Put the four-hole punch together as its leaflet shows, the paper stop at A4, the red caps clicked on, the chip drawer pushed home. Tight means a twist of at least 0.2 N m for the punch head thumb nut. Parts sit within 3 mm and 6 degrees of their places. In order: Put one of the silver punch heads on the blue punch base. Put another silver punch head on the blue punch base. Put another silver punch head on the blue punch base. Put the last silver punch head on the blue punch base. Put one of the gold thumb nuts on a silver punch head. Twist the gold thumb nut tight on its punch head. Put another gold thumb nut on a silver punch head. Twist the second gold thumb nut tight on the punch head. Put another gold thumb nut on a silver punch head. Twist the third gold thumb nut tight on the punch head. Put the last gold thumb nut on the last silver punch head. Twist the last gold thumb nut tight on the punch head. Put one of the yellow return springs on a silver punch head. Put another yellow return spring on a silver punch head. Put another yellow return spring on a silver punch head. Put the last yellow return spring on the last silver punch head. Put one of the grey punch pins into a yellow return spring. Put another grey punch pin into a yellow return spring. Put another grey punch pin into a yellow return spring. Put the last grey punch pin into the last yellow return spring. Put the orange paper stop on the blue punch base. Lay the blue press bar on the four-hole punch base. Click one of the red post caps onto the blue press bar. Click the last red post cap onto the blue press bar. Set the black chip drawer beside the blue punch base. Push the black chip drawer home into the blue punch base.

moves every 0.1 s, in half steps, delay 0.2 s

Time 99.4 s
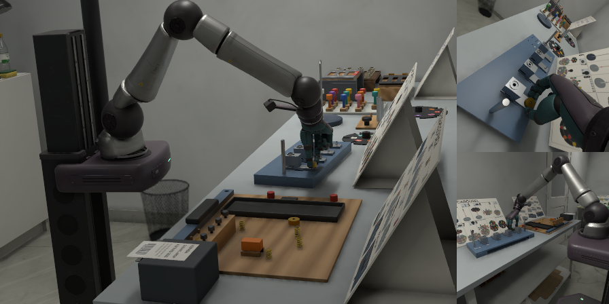C514 R549625705500600498525502597025t515528624i524568625m507568625r490540565l479539559e471527689

hold
R498498500500496500500
R498500500
hold
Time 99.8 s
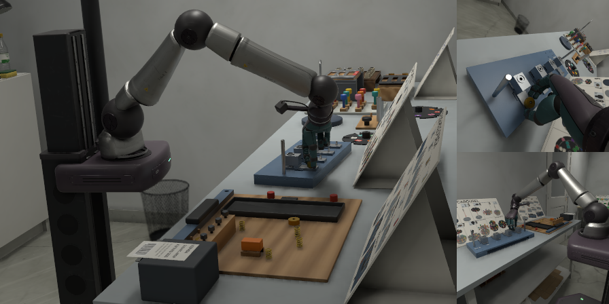C514 R549625705501600498495502600031t515524625i524570625m507570625r490540566l479539560e476532688

hold
R498500502t500506500i500495500m500496500
hold
Rt500506500i500495500m500496500
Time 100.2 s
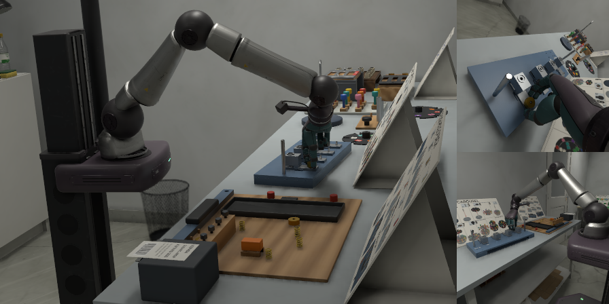C514 R549625705500600498494502600031t515524625i524569625m507570625r490540566l479539560e477532688

R498498502500508500500t500503500i500495500m500496500
R498498502500540500500t500500499i500495500m500496500
R498498502500576500500i500499500m500495500
R498498500500606500500t500504499i500499500m499500500
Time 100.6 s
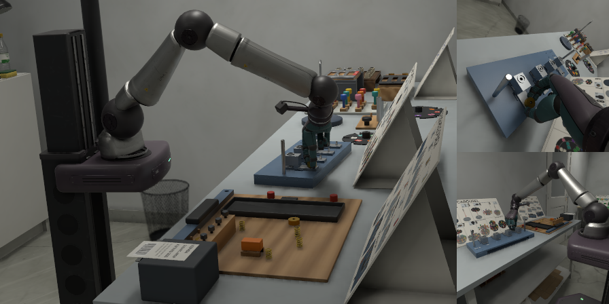C514 R549625705500600498496502600021t515528625i524563626m507564625r490540566l479539560e476532688

R498498498500618500500t501516496i499495498m499496498r500500498l500500499e439438538
R498498498500622500500t503526492i498489496m499491496r500500497l500500497
R498498500500622498500t505531488i497484494m500487494l501500497
R498498502500622498500t507530488r500500497
